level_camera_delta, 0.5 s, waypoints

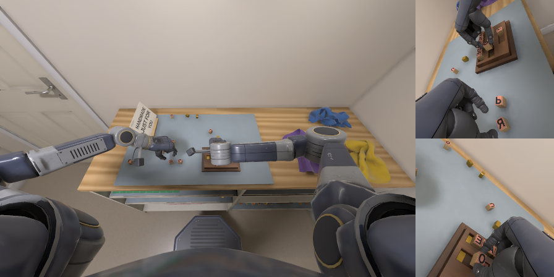R 26 594 330, 0 100 0, 0 0 100, 6, tips 16 32 124, 16 62 125, 7 44 63, -10 43 56, -22 42 51. L -185 591 315, 0 100 0, -91 0 -41, 16, tips 15 -25 124, 15 -69 125, 7 -43 74, -10 -40 66, -22 -39 60. Base. Head 0 54. Camera 663, 0 82 58, 100 0 0

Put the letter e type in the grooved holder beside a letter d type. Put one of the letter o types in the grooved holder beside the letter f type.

R504511499502501497494t501510497i500490497m500500500r500500500l500500500 L501511496500501500500t500500500i500500500m500500500r500500500l500500500 B500500500 E500500
